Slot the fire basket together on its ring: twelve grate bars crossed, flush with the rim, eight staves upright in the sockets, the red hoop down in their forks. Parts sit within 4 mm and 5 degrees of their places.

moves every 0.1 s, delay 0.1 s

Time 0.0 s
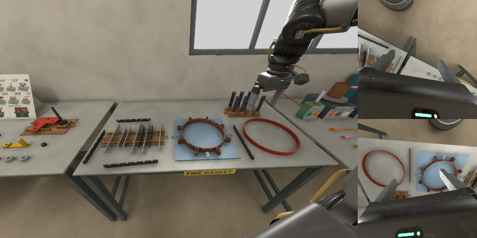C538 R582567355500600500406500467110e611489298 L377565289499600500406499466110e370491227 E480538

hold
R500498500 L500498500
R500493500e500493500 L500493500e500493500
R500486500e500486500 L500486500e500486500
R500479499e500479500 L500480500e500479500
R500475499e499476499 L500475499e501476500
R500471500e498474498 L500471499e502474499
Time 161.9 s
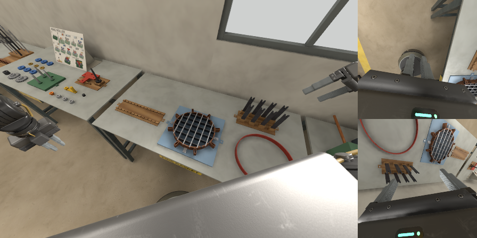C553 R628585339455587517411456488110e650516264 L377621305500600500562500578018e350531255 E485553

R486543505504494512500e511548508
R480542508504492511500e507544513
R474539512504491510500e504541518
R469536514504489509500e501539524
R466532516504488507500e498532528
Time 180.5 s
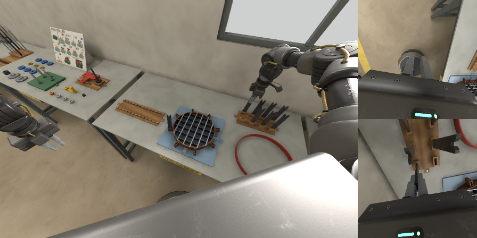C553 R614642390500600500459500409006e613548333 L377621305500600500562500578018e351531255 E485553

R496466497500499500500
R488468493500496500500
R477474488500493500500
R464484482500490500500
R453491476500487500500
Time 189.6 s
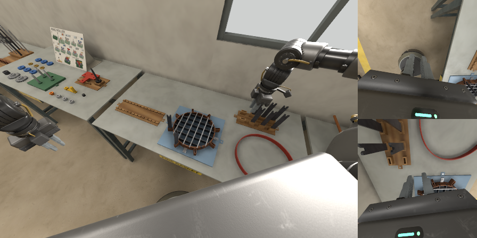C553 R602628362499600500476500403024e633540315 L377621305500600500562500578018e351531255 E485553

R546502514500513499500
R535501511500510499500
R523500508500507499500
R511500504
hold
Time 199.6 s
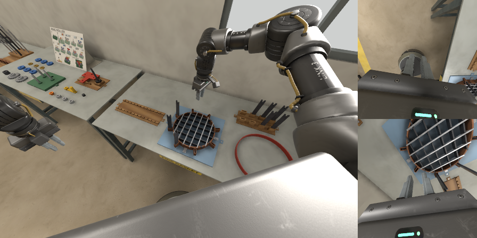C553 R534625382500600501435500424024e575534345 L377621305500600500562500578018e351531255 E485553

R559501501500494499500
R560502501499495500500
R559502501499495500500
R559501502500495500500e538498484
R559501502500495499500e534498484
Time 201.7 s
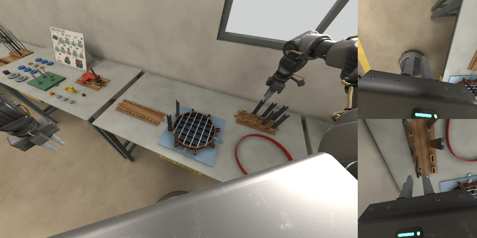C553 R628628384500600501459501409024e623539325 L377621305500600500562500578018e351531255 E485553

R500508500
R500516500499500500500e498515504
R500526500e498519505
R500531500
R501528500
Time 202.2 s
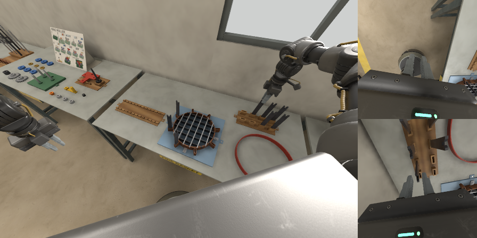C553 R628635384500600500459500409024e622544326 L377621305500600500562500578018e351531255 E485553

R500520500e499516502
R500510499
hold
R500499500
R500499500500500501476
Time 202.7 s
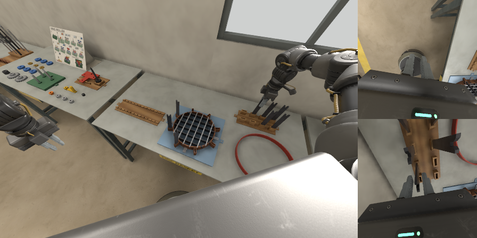C553 R628641384500600500459500409024e621549327 L377620305500600500562500578018e351531255 E485553

hold
R500500500500500500500
hold
hold
hold
R500492500
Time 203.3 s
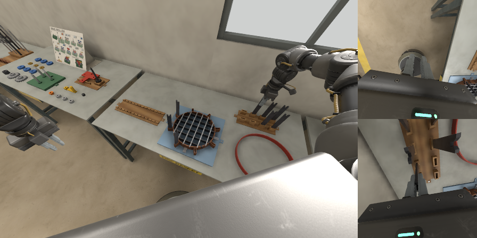C553 R628641384500600500459500409006e621549327 L377620305500600500562500578018e351531255 E485553

R500482500
R499471500
R498466498500499500500
R492468495501496500500
R486475491500492500500
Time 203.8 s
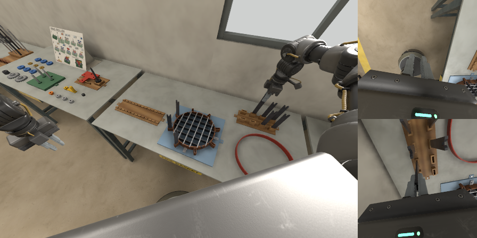C553 R627629384500600500461500408006e623542325 L377620305500600500562500578018e351531255 E485553

R477484485500487500500
R469490480500483500500
R463495476500481500500
R461498475500480501500
R460499475499479501500
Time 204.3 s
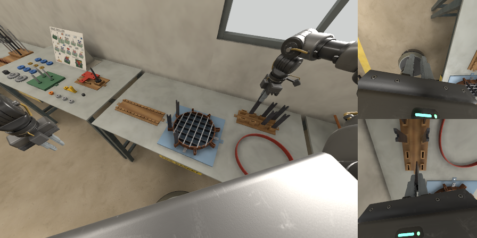C553 R614625375501600500484501401006e629539319 L377620305500600500562500578018e351531255 E485553

R460500475499478501500e503497497
R460499475499478500500e500496500
R460499475500479500500e499496501
R460500475500479500500e495495504
R460499475500479501500
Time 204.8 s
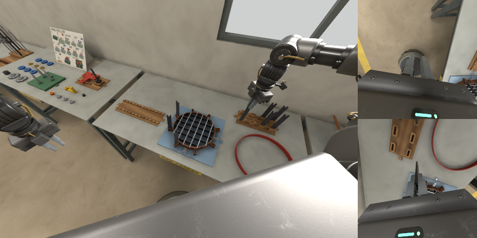C553 R595626363501600500519500402006e630539318 L377621305500600500562500578018e351531255 E485553

R460499475499479501500
R461499475499479500500
R461500475500479500500
R461500475500479500500
R460499475500479501500
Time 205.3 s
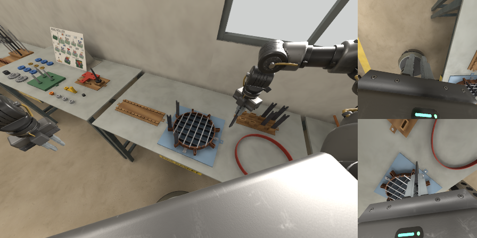C553 R573626350500600501556500417006e624537324 L377621305500600500562500578018e351531255 E485553

R460499475499479500500e475493519
R460499475499478500500e471492520
R460499475500478500500e469493520
R460500475500479500500e465495521
R460499475500479500500e462496521
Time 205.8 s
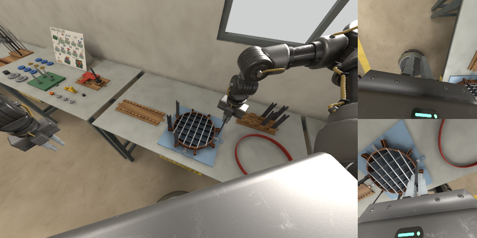C553 R554625338501600501582500442006e610534333 L377621305500600500562500578018e351531255 E485553

R461499475499479500500e459495520
R461500475499479500500e458496519
R461499476500479500500e453495517
R461500476500479500500e452496516
R463501476500480500500e451498513
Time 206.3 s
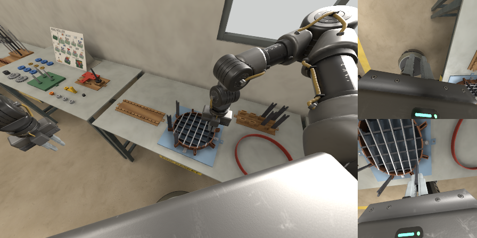C553 R535625326501600500597499475006e587532342 L377621305500600500562500578018e351531255 E485553

R465502478500482501500e452500509
R472505482500485501500
R480509487500489500500
R490512493
R497513497500498500500
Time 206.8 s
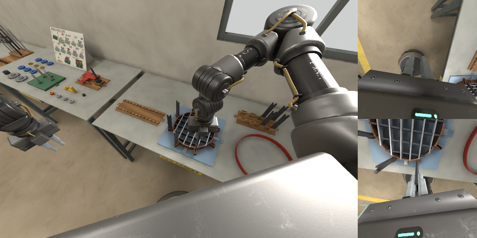C553 R523629318501600501600499497006e569535346 L377621305500600500562500578018e351531255 E485553

R500508500
R501503500
hold
hold
hold
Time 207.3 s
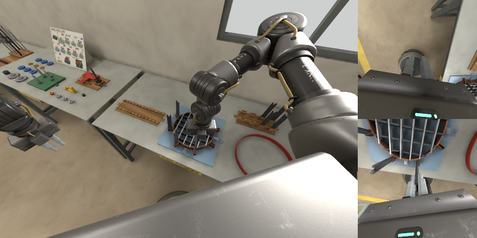C553 R523631318500600501600500497006e569537346 L377621305500600500562500578018e351531255 E485553

hold
R500502500
R500505499
R500507499
R500505500
R502503500
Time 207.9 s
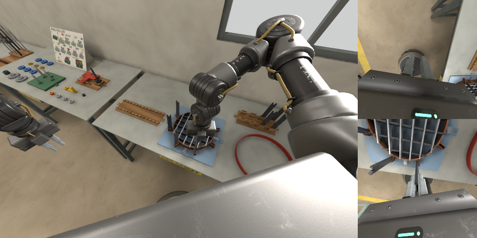C553 R523633318500600501600500497006e569539347 L377621305500600500562500578018e351531255 E485553

R504501499
R507501499
R507502500
R502503500
R498504500
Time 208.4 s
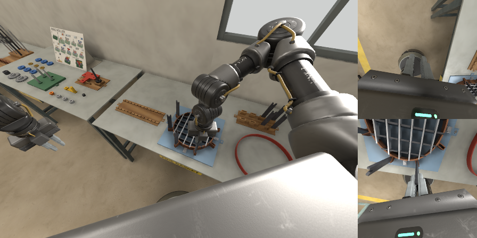C553 R524634318499600501600501497006e572540347 L377621305500600500562500578018e351531255 E485553

R497503500
R498501500
hold
hold
hold
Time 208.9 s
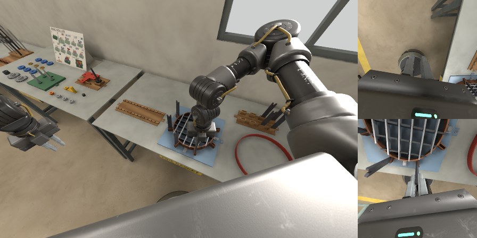C553 R523635318500600501600500497006e569541347 L377621305500600500562500578018e351531255 E485553

R500506500
R500513500
R500517500
R500515500
R500509500
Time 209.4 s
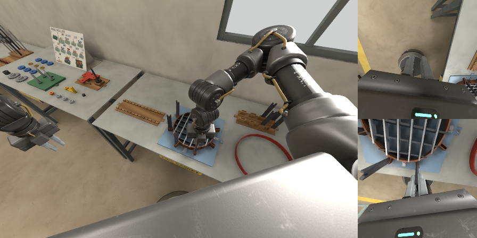C553 R523639318500600501600500497006e569545347 L377621305500600500562500578018e351531255 E485553

hold
R500500499
hold
hold
R500501500499500500518
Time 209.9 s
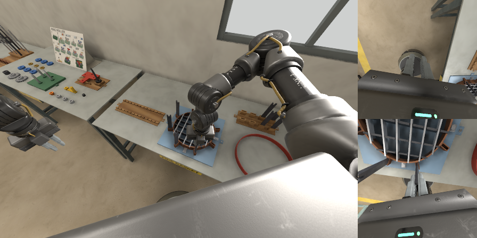C553 R523642318500600501600500497006e569547347 L377621305500600500562500578018e351531255 E485553

hold
hold
hold
hold
hold
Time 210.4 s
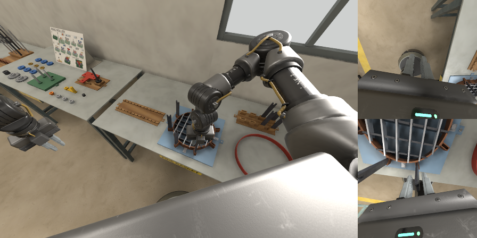C553 R523642318501600500600499497024e569547347 L377621305500600500562500578018e351531255 E485553

hold
hold
R500492500
R500482500
R500472500
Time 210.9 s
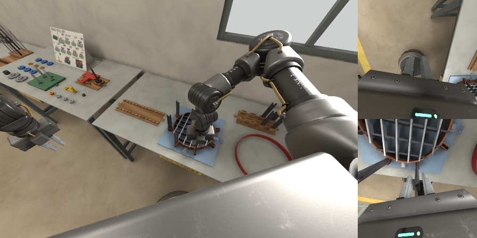C553 R523641318500600500600500497024e569547347 L377621305500600500562500578018e351531255 E485553

R501467500e506468497
R505470501500498500500e511469496
R512476504499496500500e517469493
R525484509499492500500e532475491
R538490515500489500500e548484488
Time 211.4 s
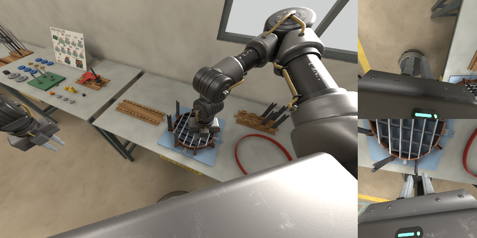C553 R525628319500600500600500500024e573533346 L377621305500600500562500578018e351531255 E485553

R549496519500486500500e565497485
R555500521500484500500e571505480
R557501523500483500500e570507474
R557502523500482500500e566508470
R556502522500482500500
